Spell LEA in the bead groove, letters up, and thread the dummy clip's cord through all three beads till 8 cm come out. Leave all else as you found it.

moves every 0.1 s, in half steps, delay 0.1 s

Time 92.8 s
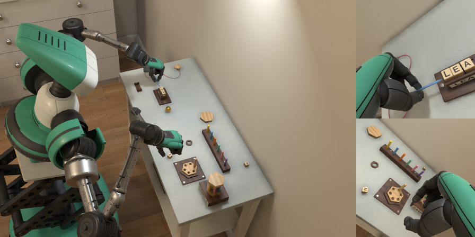C549 R505775448500600500589500545016t515525624i516569625m506544574r490540566l478539560e451772373 L488811581500600500411500454000t515460624i516445626m506456567r490459560l479460554e392770612

L501500498
L505498496
L505498492
L505498489
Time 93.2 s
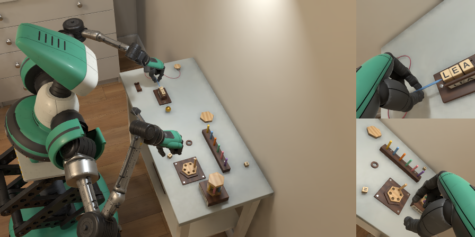C549 R505775448500600500589500545016t515525624i516569625m506544574r490540566l478539560e451772373 L488811580500600500411500454000t515460624i516446626m506456567r490459559l478459553e392770611

L504500486
L505500484
L507500481e514494497
L507498481
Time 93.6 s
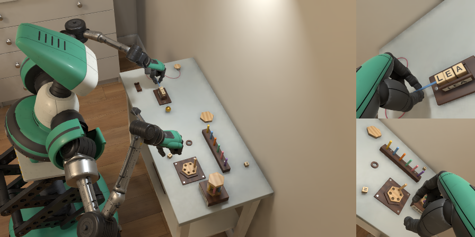C549 R505775448500600500589500545016t515525624i516569625m506544574r490540566l478539560e451772373 L489811577500600500411500454000t515460624i516446626m506456567r490459559l478459553e395770611

L508498479
L507500481
L506500483
L505498484
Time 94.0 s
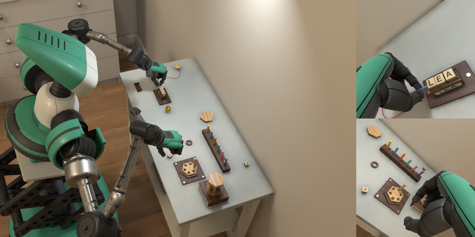C549 R505775448500600500589500545016t515525624i516569625m506544574r490540566l478539560e451772373 L491811574500600500411500454000t515460624i516446626m506456567r490459559l478459553e398769610

L502498489
L501500494
L500500496
hold
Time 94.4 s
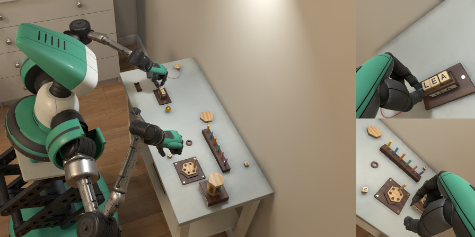C549 R505775448500600500589500545016t515525624i516569625m506544574r490540566l478539560e451772373 L492811571501600500411501454000t515460624i516446626m506456567r490459559l478459553e400769609

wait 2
L500500500t501497499i501503499
Lt501500500i500501500
L500502500t500501500i500499500
Lt500502500i500498500
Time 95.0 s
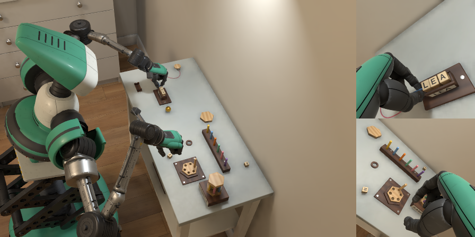C549 R505775448500600500589500545016t515525624i516569625m506544574r490540566l478539560e451772373 L492811571500600500411500454000t515461624i516445626m506456567r490459559l478459553e400770609

Lt500502500i500498500
Lt500503500i499497500
L497498508t500508500i499493500m500500502r500500502l500500502
L495500516t500509500m500499504l501502503
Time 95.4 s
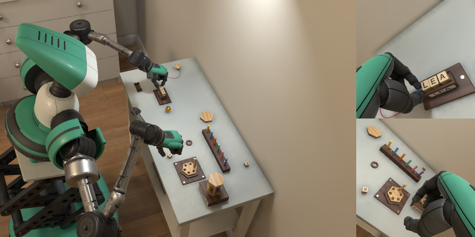C549 R505775448500600500589500545016t515525624i516569625m506544574r490540566l478539560e451772373 L492812571500600500411500454000t515463624i516443626m506456567r490459559l478459553e400770609

L488500530t500506500m500499504l501502503
L483502539t500501500m500499503r500500502l501501503
L482502536m500500502
L484502525m500500502r500500502
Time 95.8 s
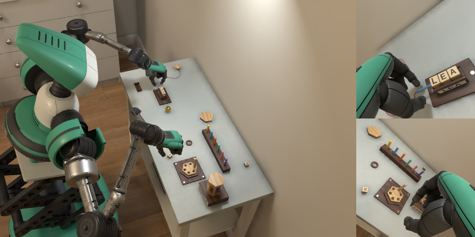C549 R505775448500600500589500545016t515525624i516569625m506544574r490540566l478539560e451772373 L490812577500600500411500454010t515471624i515437626m507455571r490459561l479461557e396770611

L490500512r500500502l500500502
Lm500500501r500500502
Lm500501501r500500502
hold
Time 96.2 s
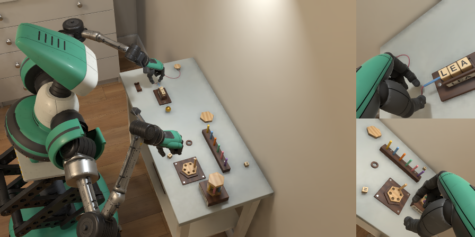C549 R505775448500600500589500545016t515525624i516569625m506544574r490540566l478539560e451772373 L488812580500600500411500454009t515470624i515437626m507456573r490459565l478461559e392770612

Lm500501501r500501501
L492498497r500501501
L485498493
L486498491
L492498490
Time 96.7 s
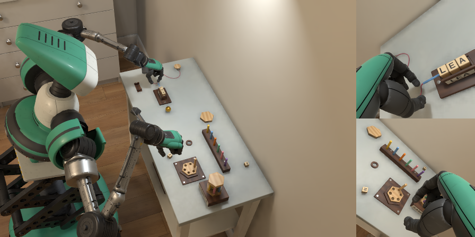C549 R505775448500600500589500545016t515525624i516569625m506544574r490540566l478539560e451772373 L486812579501600500411501454008t515470624i515437626m507457574r490460566l478461559e391770612

L499496487
L503496483
L507494481e517492496
L508494479
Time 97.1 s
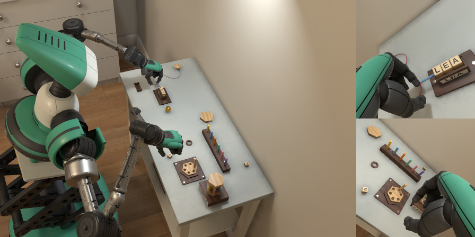C549 R505775448500600500589500545016t515525624i516569625m506544574r490540566l478539560e451772373 L486812576501600500411501454008t515470624i515437626m507457574r490460566l478461559e392770612

L507494478
L507498478
L507496478
L507496478
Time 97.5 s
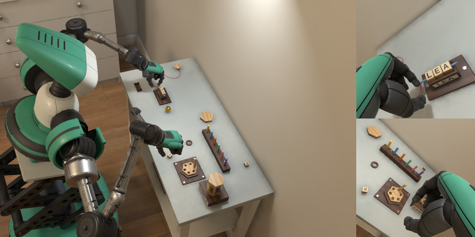C549 R505775448500600500589500545016t515525624i516569625m506544574r490540566l478539560e451772373 L487811572500600500411500454008t515470624i515437626m507457574r490460566l478461559e396769610

L505496484
L504496490
L502490497500502500500
L501484498
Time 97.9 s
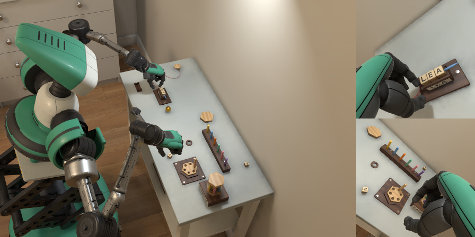C549 R505775448500600500589500545016t515525624i516569625m506544574r490540566l478539560e451772373 L489810569500600500411500454008t515470624i515437626m507457574r490460566l478461559e399769610

L504476493
L512474481500502500500
L522482464
L531494451499504502500e550492480
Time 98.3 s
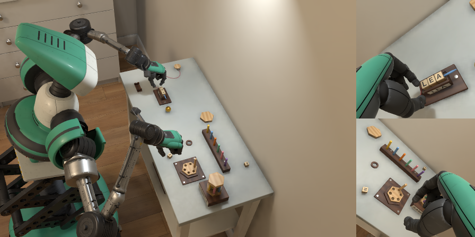C549 R505775448500600500589500545016t515525624i516569625m506544574r490540566l478539560e451772373 L490805566500600500411500455008t515470624i515437626m507457574r490460566l478461559e401768609

L537500445500504500500e556492474
L535504449500504500500
L526514459500504500500
L513528475
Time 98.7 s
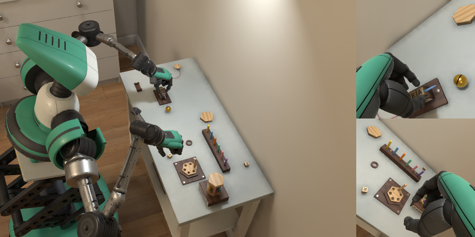C549 R505775448500600500589501545016t515525624i516569625m506544574r490540566l478539560e452772373 L497806557500600500410500457008t515470624i515437626m507457574r490460566l478461559e412767604

L505530489500502500500
L502524497
L500512500
L498504499
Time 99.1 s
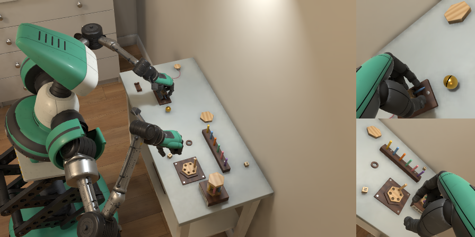C549 R505775448500600500589500545016t515525624i516569625m506544574r490540566l478539560e452772373 L499811554499600500409499459008t515470624i515437626m507457574r490460566l478461559e415769602

hold
hold
L502500501t500498501i500504500
Lt500496501i500506500
Lt500495500i500506500
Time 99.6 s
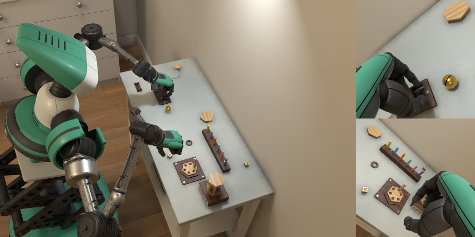C549 R505775448500600500589500545016t515525624i516569625m506544574r490540566l478539560e451772373 L499812554499600500409499459008t515470624i515437626m507457574r490460566l478461559e415770602

Lt500494500i501505500
Lt501496499i501504499m500500499r500500499
Lt501496499i501504499m500500498r500500498l500499498
Lt500499499i500501499m499500500r500500501l501500500
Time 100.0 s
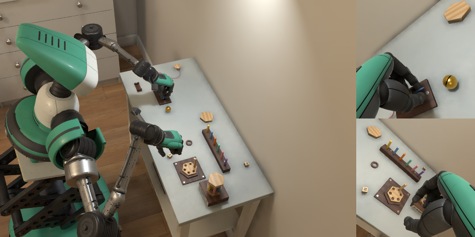C549 R505775448500600500589500545016t515525624i516569625m506544574r490540566l478539560e451772373 L499812554499600500409499459000t515463625i516445626m507457574r490460566l478461559e415770602

Lr500500501
Lt500499500i500502500m500499500r500500499l501500500
Lt500498500i500502500m500500498l500499498
Lr500500498
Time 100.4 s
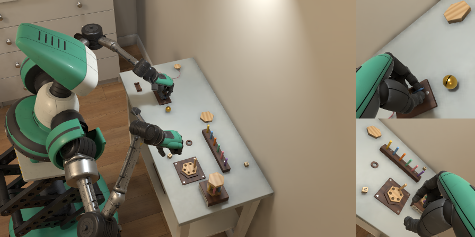C549 R505775448500600500589500545016t515525624i516569625m506544574r490540566l478539560e451772373 L499812554499600500409499459000t515463624i516445625m506456573r490460566l479461559e415770602

Li500502499m500500498r500499498
L501498498t500498499l500500499
L504498490
L506496483
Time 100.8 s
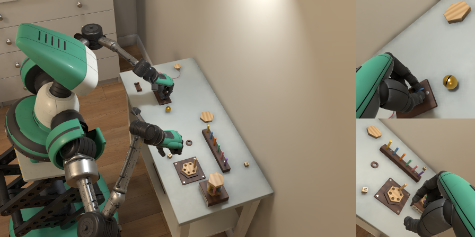C549 R505775448500600500589500545016t515525624i516569625m506544574r490540566l478539560e451772373 L499812554499600500409499459000t515462624i516446625m506456571r490459563l479460557e415770602

L510496473
L513494464501496498500
L519492458501492498500
L525490457498486499500e545490462
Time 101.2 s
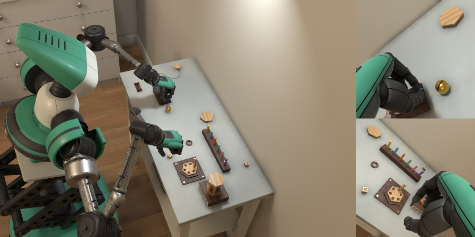C549 R505775448500600500589500545016t515525624i516569625m506544574r490540566l478539560e451772373 L501811549500600500409500458000t515462624i516446625m506456571r490459563l478460557e419770599

L532492461497476498500e548490457
L537496467495466497500e550496451
L543500473493464496500e546502449
L547500478493466496500
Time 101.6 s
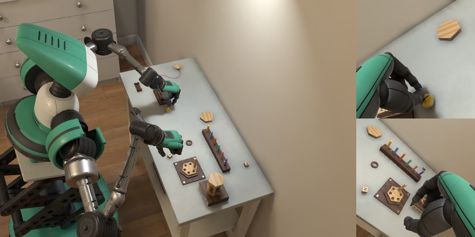C549 R505775448500600500589501545016t515525624i516569625m506544574r490540566l478539560e452772373 L508810541501600498417500444000t515462624i516446625m506456571r490459563l478460557e429768590

L545504477494472494500
L544508475494478494500
L540516473494486494500
L535524475496492495500
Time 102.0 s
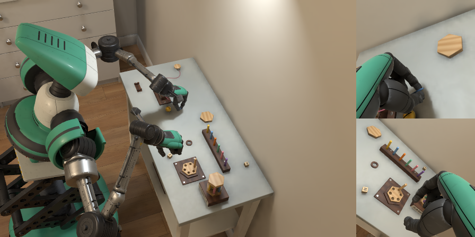C549 R505775448500600500589500545016t515525624i516569625m506544574r490540566l478539560e451772373 L517811536505600494431499428000t515462624i516446625m506456571r490459563l478460557e437769580

L527530477
L520528479
L514524485
L509518489
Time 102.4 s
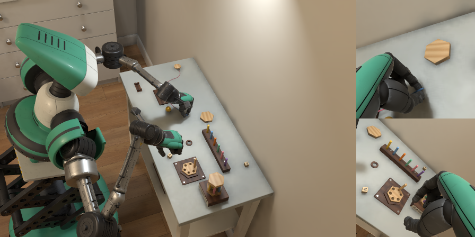C549 R505775448500600500589500545016t515525624i516569625m506544574r490540566l478539560e451772373 L523815531507599492433499426000t515462624i516446625m506456571r490459563l478460557e440772573

hold
hold
hold
hold
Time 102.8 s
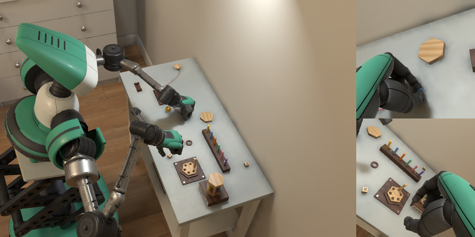C549 R505775448500600500589500545016t515525624i516569625m506544574r490540566l478539560e451772373 L525819530507599492433499426000t515462624i516446625m506456571r490459563l478460557e441773572

hold
L501500498t500499500i500501500
Lt500501500i500499500
Lt500502500i500499500
L500498500t500502500i500498500
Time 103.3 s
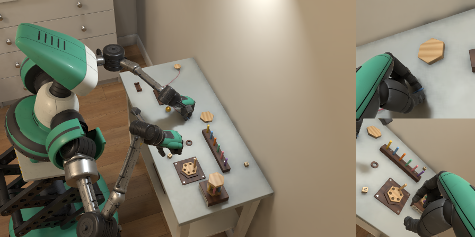C549 R505775448500600500589500545016t515525624i516569625m506544574r490540566l478539560e451772373 L525819529507599492433499426000t515463624i516446625m506456571r490459563l478460557e441773571

L500494500t500503500i499497500
L497478501t500507500i499492500m500500501r500500501l500500501
L492458502t500512500i499487500m500500502r500500502l500500502e499476509
L482430510500504500500t500509500i499488500m500500502e496462518
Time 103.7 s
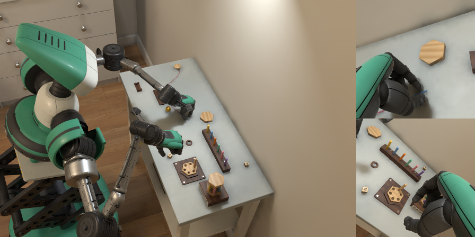C549 R505775448500600500589501545016t515525624i516569625m506544574r490540566l478539560e451772373 L525816529507599492433499426005t515468624i516440625m506456572r490459563l478460557e441773571

L470412517501508503500m500500502r500500502e485458531
L450402527502516504500l501500501e472458548
L428408535504522505500r500501501e460462564
L410424545505526503500l500501501e444472578
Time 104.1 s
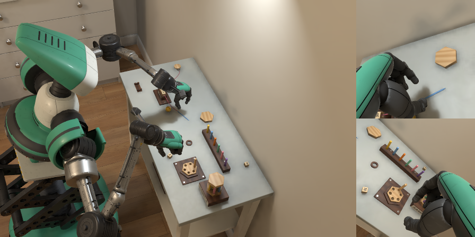C549 R505775448500600500589500545016t515525624i516569625m506544574r490540566l478539560e451772373 L519801532506600493429499430017t515475624i515431625m506456574r490459565l478460559e438765578

L400442550504528505500e432484582
L390456554506530506500e419492584
L385464555506530506500e407496581
L385470555507528504500e400498572
